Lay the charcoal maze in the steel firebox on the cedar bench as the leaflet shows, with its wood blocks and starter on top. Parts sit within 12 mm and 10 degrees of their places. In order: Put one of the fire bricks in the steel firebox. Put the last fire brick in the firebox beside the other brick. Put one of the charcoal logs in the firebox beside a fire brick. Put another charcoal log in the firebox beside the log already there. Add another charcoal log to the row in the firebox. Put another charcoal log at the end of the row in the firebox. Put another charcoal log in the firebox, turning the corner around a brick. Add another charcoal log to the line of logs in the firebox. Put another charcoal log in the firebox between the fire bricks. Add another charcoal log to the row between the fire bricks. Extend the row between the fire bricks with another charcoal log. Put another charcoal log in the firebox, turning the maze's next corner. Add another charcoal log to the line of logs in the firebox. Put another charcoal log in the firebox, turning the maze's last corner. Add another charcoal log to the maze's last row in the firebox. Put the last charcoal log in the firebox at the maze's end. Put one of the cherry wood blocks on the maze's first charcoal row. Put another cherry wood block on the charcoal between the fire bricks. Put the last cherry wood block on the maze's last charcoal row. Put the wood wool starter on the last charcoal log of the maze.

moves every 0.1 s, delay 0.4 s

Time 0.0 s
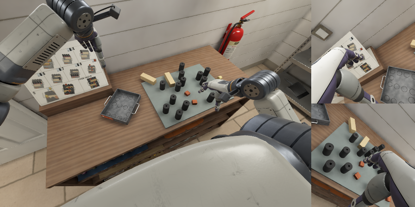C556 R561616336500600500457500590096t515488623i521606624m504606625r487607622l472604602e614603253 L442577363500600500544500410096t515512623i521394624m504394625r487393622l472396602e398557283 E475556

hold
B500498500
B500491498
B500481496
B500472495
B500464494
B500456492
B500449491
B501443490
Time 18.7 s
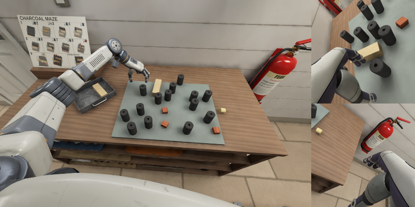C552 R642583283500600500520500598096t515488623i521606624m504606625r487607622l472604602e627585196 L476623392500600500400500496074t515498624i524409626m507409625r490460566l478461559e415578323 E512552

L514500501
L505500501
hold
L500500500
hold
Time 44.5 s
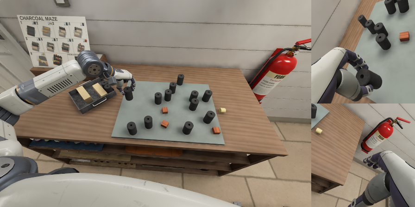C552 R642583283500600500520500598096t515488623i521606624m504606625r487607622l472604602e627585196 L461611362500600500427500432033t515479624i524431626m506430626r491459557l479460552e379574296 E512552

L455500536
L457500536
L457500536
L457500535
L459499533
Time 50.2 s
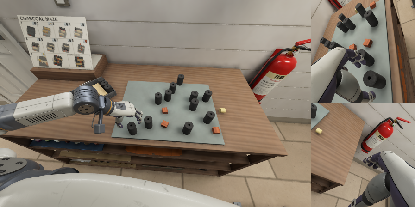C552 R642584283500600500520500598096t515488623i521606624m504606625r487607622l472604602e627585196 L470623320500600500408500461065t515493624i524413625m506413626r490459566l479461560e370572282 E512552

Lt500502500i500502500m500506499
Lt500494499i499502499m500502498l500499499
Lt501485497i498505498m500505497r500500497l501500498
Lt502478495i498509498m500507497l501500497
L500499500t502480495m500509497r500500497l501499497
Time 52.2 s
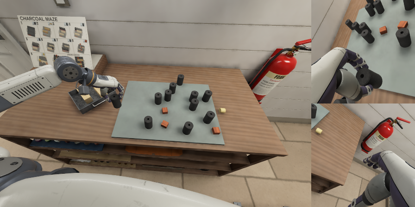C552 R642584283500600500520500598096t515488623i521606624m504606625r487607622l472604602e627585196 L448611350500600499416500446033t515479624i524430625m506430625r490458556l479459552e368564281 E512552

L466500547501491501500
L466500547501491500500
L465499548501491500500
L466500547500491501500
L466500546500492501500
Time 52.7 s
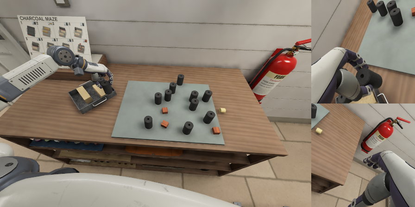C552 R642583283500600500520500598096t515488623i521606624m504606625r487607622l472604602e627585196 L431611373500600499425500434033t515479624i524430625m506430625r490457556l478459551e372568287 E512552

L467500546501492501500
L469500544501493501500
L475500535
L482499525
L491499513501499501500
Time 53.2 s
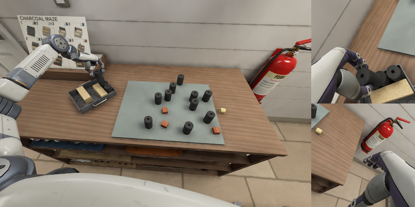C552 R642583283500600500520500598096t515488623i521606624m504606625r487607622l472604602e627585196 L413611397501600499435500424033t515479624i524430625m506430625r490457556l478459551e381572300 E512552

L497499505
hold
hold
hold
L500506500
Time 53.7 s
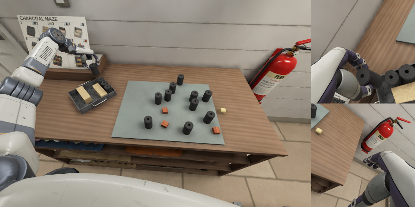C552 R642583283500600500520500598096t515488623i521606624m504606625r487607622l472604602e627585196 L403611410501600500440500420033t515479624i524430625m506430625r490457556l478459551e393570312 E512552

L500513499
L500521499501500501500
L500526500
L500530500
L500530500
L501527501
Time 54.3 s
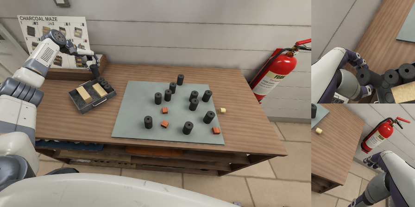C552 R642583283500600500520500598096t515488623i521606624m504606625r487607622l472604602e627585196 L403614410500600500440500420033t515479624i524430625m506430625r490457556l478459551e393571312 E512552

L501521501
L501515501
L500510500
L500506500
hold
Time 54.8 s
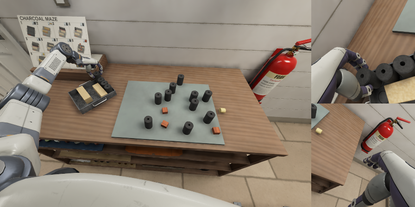C552 R642583283500600500520500598096t515488623i521606624m504606625r487607622l472604602e627585196 L403628410499600501440500420033t515479624i524430625m506430625r490457556l478459551e395577312 E512552

hold
L500501500
hold
Lt501489498i499505499m500505499
Lt500499500i500500501m500501500
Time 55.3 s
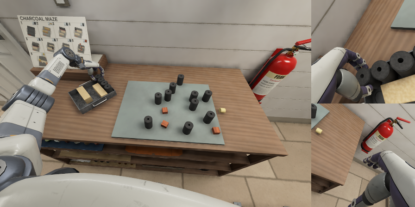C552 R642583283500600500520500598096t515488623i521606624m504606625r487607622l472604602e627585196 L403633411499600501440500420033t515479624i524431625m506431625r490457556l478459551e397579313 E512552

L500500500t500502500i500498500m500498500
L500499500t500504500i500496500m500496500
L500494500t500510499i500489499m500488499r500501502l500501501e496495499
L500485500t500515500i500484500m500482500r501503503l501503503e494492499
L509478496t500510500m500487500r500502506l501502505e488493493
L526477489500499500500i499494500m500494500r500501504
L541483482500497500500r500500503l500500502
L549490478500496499500r500500502l500500502
L553497476500495499500r500500502
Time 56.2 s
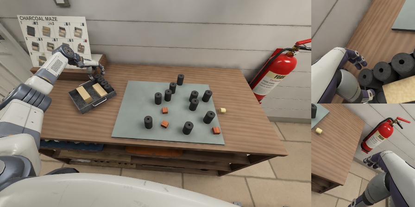C552 R642583283500600500520500598096t515488623i521606624m504606625r487607622l472604602e627585196 L404629411499600501440500420061t515492624i524416626m506415626r490460558l478461553e395577312 E512552

L554499476500494499500r500500502
L553500477499494499500r500500502l501500502
L553500477499494499500r500500502
L553500477499494499500r500500502e505504503
L553500477500494500500l500500501e508505506
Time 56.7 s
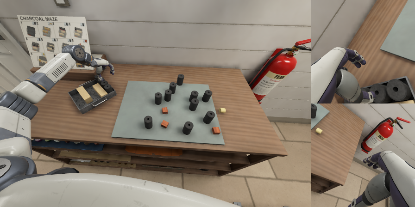C552 R642583283500600500520500598096t515488623i521606624m504606625r487607622l472604602e627585196 L426623401499600501445500417066t515494624i523413625m506413625r490460563l478461557e387578304 E512552

L553500477500494500500
L552500477499494500500
L553500477499494499500
L553500477500494499500
L553500477500494500500
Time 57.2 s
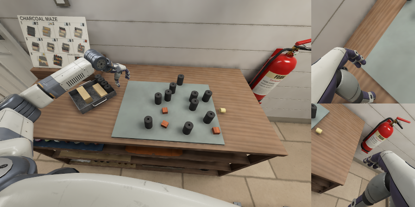C552 R642583283500600500520500598096t515488623i521606624m504606625r487607622l472604602e627585196 L453623389499600501454500411066t515494624i523413625m506413625r490460566l479461559e388580304 E512552

L553500477499494500500
L553500477499494500500e535512516
L552500477500495500500e537510515
L544500480500496500500
L534500484
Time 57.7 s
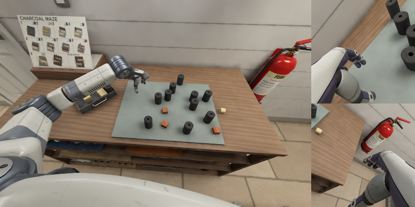C552 R642583283500600500520500598096t515488623i521606624m504606625r487607622l472604602e627585196 L479623378500600500464500407066t515494624i523413625m506413625r490460566l479461560e399587310 E512552

L520500491
hold
hold
hold
L500500500
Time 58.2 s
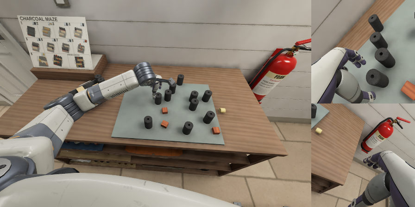C552 R642584283500600500520500598096t515488623i521606624m504606625r487607622l472604602e627585196 L501623368500600500471500404066t515494624i523413625m506413625r490460566l479461560e416592317 E512552

L500502500t500493500i500506500m500506500
L501510501t500487500i500512500m500512500
L501519502i500512500m500512500
L501521501t500489500i500512500m500512500
L500517501t500490500i500512500m500512500
L500509500t500491500i500506500m500506500
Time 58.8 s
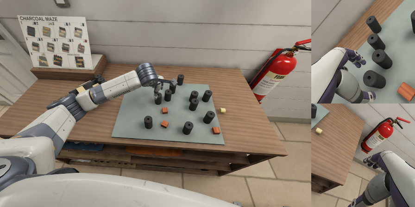C552 R642584283500600500520500598096t515488623i521606624m504606625r487607622l472604602e627585196 L502623368500600500470500405064t515493624i523414625m506414625r490460566l479461560e418593317 E512552

Lt501501500i500502500m500501500
Lt501493498i499504498m500503498r500500499l500500499
L500503500t502485497i499508498m500507497r500500497l501500497
Lt502479495i499510497m500509496
L500500500m500508497r500500497l501499497
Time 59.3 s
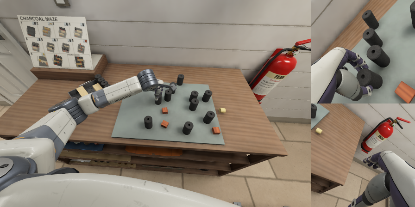C552 R642584283500600500520500598096t515488623i521606624m504606625r487607622l472604602e627585196 L502630369500600500470500405035t514480625i524430626m506430626r490460566l479461560e418596315 E512552

L500494500t502479495i498511497m500510497r500500497l501500497
L499484501
L493469503r500500497l500500498
L484459505500498500500e489481508
L470461509500494500500r500499497l500499498e481479505
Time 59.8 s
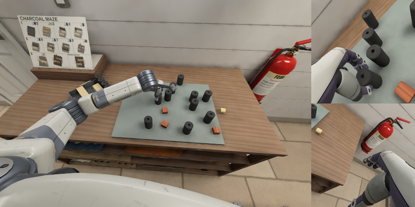C552 R642584283500600500520500598096t515488623i521606624m504606625r487607622l472604602e627585196 L502631369500600500470500405033t515479624i524431625m506431625r490460563l479461557e418596315 E512552

L458470513500489500500
L449482517500486500500
L446489518500484500500i499511498m500509497r499499498l500499499
L446496518500483501500
L445498518500482501500
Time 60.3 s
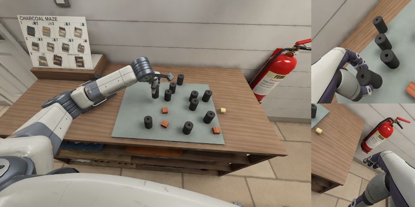C552 R642583283500600500520500598096t515488623i521606624m504606625r487607622l472604602e627585196 L496616371500600500474500404033t515479624i524431625m506431625r490460559l479461553e414589318 E512552

L445500518500483500500t501479495r500498499l500499499e476491487
L444500518500483500500e477489488
L444499519500483500500
L444499518500482500500
L445500518500482500500
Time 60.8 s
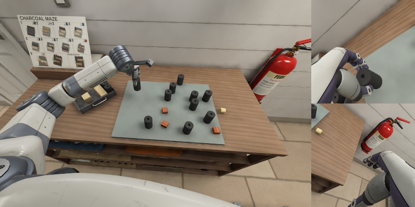C552 R642583283500600500520500598096t515488623i521606624m504606625r487607622l472604602e627585196 L470611379500600500501500400033t515479624i524431626m506431625r490459557l479459552e401585312 E512552

L445500518500482501500
L445500518500483501500
L445499518500483501500
L444500518500483500500e493492497
L445499518501483500500e495491499
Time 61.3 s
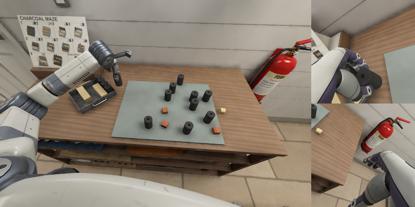C552 R642583283500600500520500598096t515488623i521606624m504606625r487607622l472604602e627585196 L441611388501600500531499405033t514479624i524431626m506431625r490457556l478458551e391581306 E512552

L446499517501485501500
L449499517501487501500
L460500514500492500500
L472500509500496500500
L486500505t503479495i498511497
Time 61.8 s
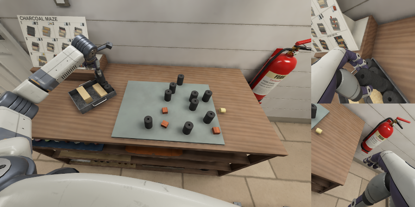C552 R642583283500600500520500598096t515488623i521606624m504606625r487607622l472604602e627585196 L413611397501600499558499418033t514479624i524431626m506431625r490457556l478458551e387577305 E512552

hold
hold
hold
hold
hold
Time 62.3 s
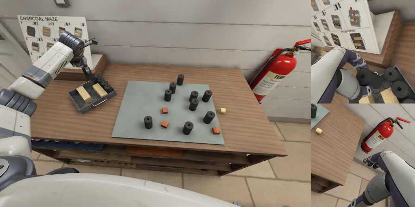C552 R642584283500600500520500598096t515488623i521606624m504606625r487607622l472604602e627585196 L395612403500600500568499427033t514479624i524431626m506431625r490457556l478458551e387576305 E512552

L500505499
L501512499501500500500
L500521500
L500527500501500499500
L500530500
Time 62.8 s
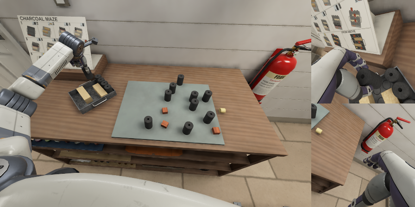C552 R642584283500600500520500598096t515488623i521606624m504606625r487607622l472604602e627585196 L395612403500600500568500427033t515479624i524431626m506431625r490457556l478458551e387576305 E512552

L500530500
L500526500
L501521501
L501515501e501503500
L501510500e500501500
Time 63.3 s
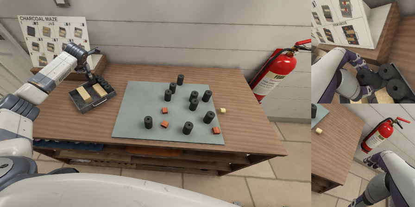C552 R642584283500600500520500598096t515488623i521606624m504606625r487607622l472604602e627585196 L395624403501600501568500426033t515479624i524431626m506431625r490457556l478458551e388580304 E512552

L500504500
hold
hold
Lt502484497i499508498m500507499
Lt500495499i500503499m500502499
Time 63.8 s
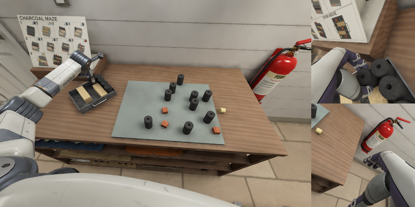C552 R642583283500600500520500598096t515488623i521606624m504606625r487607622l472604602e627585196 L395632403501600501568500427033t515479624i524431626m506431625r490457556l478458551e389582303 E512552

L500499500t500501500i500499500m500499500
L500497500t500503500i500497500m500497500
L500489500t500505500i500495500m500495500
L502480498t500516500i500481500m500482500r500502504l500502504
L514474489500502500500t500513500i499484500m500485500r500501503l500501503
L526473479500504500500t500507500i499490500r500502507l501502506
L537482470500510500500
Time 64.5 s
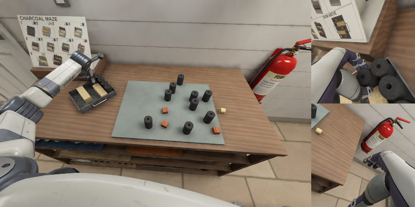C552 R642583283500600500520500598096t515488623i521606624m504606625r487607622l472604602e627585196 L395632403501600501568500427037t515482624i524429626m506429625r490457556l478458551e389582303 E512552

L543493465499515500500r500500504l500500503
L546500463499518500500r500500502l500500502e485496483
L546501463499519500500r500500502l500500502e487494486
L546502463499520500500
L546502463499520500500
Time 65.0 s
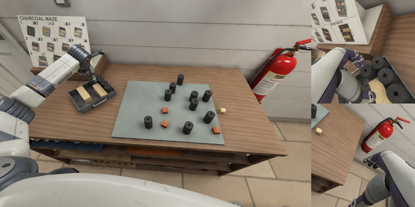C552 R642583283500600500520500598096t515488623i521606624m504606625r487607622l472604602e627585196 L404621396501600502563501422066t515494624i523413626m507413625r490460563l479461557e384580300 E512552

L546502463499520500500r500500501
L547502462499520500500
L547502462499520499500
L546502463499520499500
L546502464500519500500
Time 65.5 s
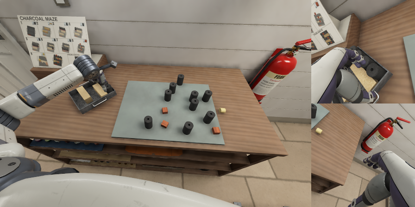C552 R642583283500600500520500598096t515488623i521606624m504606625r487607622l472604602e627585196 L427621378500600501535501406066t515494625i523413626m507413625r490459565l478461559e378578293 E512552

L546501463500520500500
L546501463499520500500e510509508
L545502464499519500500e512510510
L547502463500519500500
L546501463500519500500
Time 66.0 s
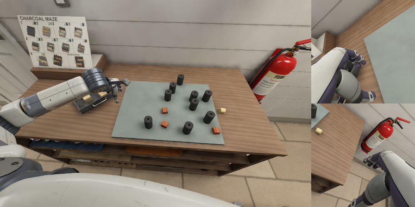C552 R642583283500600500520500598096t515488623i521606624m504606625r487607622l472604602e627585196 L451622359500600501501501400066t515494625i523413626m507413625r490459566l478461559e379581292 E512552

L544501464499517500500
L543501466499515500500
L535501473500509500500
L524500481500504500500
L512500490
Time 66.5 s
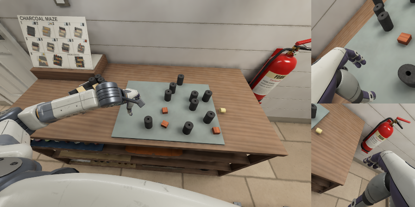C552 R642583283500600500520500598096t515488623i521606624m504606625r487607622l472604602e627585196 L474622341500600501468501405066t515494625i523413626m507413625r490459566l478461559e386588297 E512552

hold
hold
L500501500
hold
L501506500t500489500i500510500m500512500
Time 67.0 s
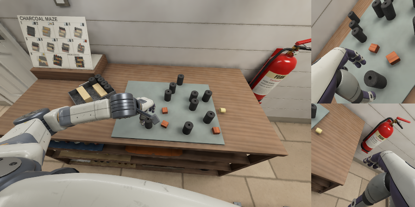C552 R642583283500600500520500598096t515488623i521606624m504606625r487607622l472604602e627585196 L490623329499600500454500411066t515494625i523413626m507413625r490459566l478461559e397596302 E512552

L501515501
L500521501t500489500i500510500m500512500
L500520501t500490500i500513500m500513500
L500513500t500490500i500513500m500511500
L500507499t500498500i500508500m500506500
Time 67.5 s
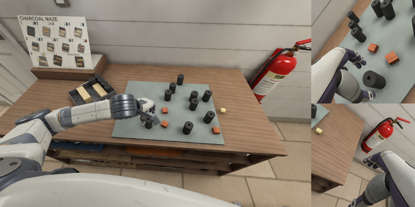C552 R642583283500600500520500598096t515488623i521606624m504606625r487607622l472604602e627585196 L490624329499600500455500411055t515489625i523418626m507419626r490459566l478461559e398596302 E512552

Lt501497499i500503499m500503499
Lt501488497i499505498m500506497r500500498l501500498
Lt502480495i499509497m499509496r500500497
Lt502478495i499510497l501500497
L500496500t502478495i499511497m499511496r500500497e498495504
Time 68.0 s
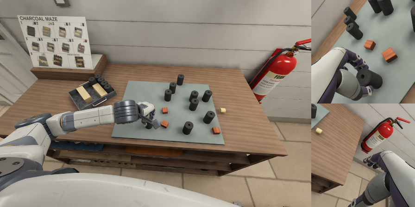C552 R642583283500600500520500598096t515488623i521606624m504606625r487607622l472604602e627585196 L490631329500600500454500411035t515481625i524431627m507431626r490459566l478461559e397598299 E512552

L500489500t502479495r500500497l500500498
L497477503l500500498
L491465506m500510497r500500497l500500498
L481460513500497500500
L470464520500493500500r500499497l500499498
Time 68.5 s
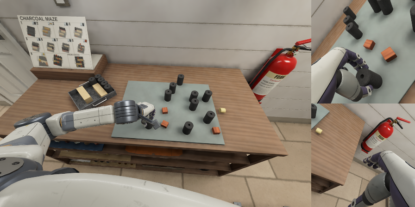C552 R642583283500600500520500598096t515488623i521606624m504606625r487607622l472604602e627585196 L490630329500600500454500411033t515480624i524431625m506432625r490460562l479461556e397598300 E512552

L460475527500489500500
L454485530500487500500
L453492531500485500500r500499498l500499498
L453497531500484500500
L453499532500484500500
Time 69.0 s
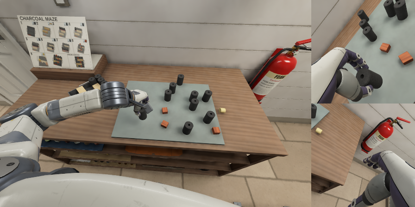C552 R642583283500600500520500598096t515488623i521606624m504606625r487607622l472604602e627585196 L481614335500600500460500408033t515480624i524431625m506432625r490459558l479460553e392589302 E512552

L452500532500484500500r499499499l500499500e479479483
L451500532500484500500
L452500531501484500500
L452499532501484500500
L453500532500484500500
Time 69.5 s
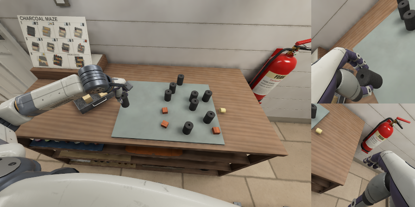C552 R642583283500600500520500598096t515488623i521606624m504606625r487607622l472604602e627585196 L457611350500600500486500401033t515480624i524431625m506432625r490458556l478459551e379579293 E512552

L453500532500484501500
L452500531500484501500
L452499531501485501500
L453499531501485500500
L453500531501484500500
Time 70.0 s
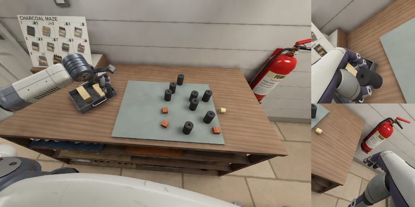C552 R642583283500600500520500598096t515488623i521606624m504606625r487607622l472604602e627585196 L433611366501600499513499401033t515480624i524431625m506432625r490457556l478458551e373571287 E512552

L453500532500484500500
L453500532500485501500e508502512
L455499531500488501500
L461499526501491501500
L470500520
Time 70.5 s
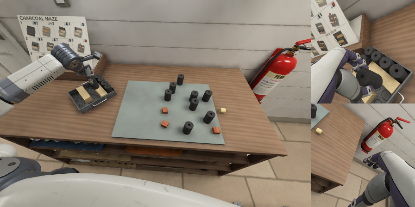C552 R642583283500600500520500598096t515488623i521606624m504606625r487607622l472604602e627585196 L408611382500600500540500408033t515480624i524431625m506432625r490457556l478458551e373571288 E512552

L482500512
L492499506
L499499501500499500500
hold
hold
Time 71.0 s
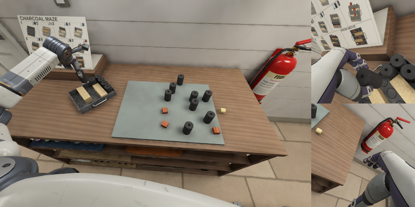C552 R642584283500600500520500598096t515488623i521606624m504606625r487607622l472604602e627585196 L389612395500600500554500416033t515480624i524431625m506432625r490457556l478458551e377572294 E512552

L500506500
L500513500500500501500
L500522500
L501527500500500501500
L501530500
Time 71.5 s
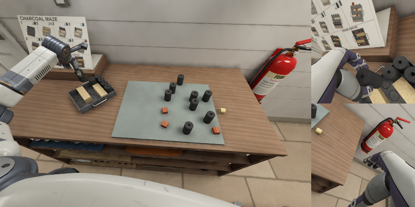C552 R642584283500600500520500598096t515488623i521606624m504606625r487607622l472604602e627585196 L388612395500600500555500416033t515480624i524431625m506432625r490457556l478458551e378572295 E512552

L500530500500500501500
L499526500
L499522501
L500516501
L500510501t501479495i497511497m500510496r500499500
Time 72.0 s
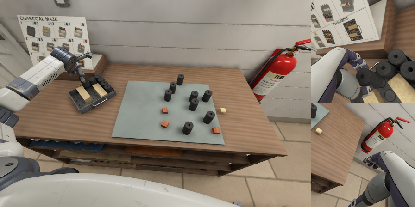C552 R642584283500600500520500598096t515488623i521606624m504606625r487607622l472604602e627585196 L388624395499600499555500416033t515480624i524431625m506432625r490457556l478458551e379576294 E512552

L500504500
hold
L500501500
hold
hold
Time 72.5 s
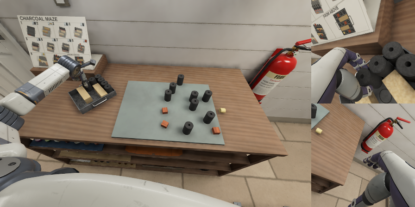C552 R642584283500600500520500598096t515488623i521606624m504606625r487607622l472604602e627585196 L387633396498600499555501416033t515480624i523431625m506432625r490457556l478458551e380580294 E512552

Lt500489498i500506499m500505498
L500500500t501500500i500500501m500501500
Lt500502500i500498500m500498500
L500497500t500504500i499496500m500496500
L500489500t500509500i500488499m500487500r500501502l500501501
L502480500t500515500i500482500m500482500r500500504l501502505
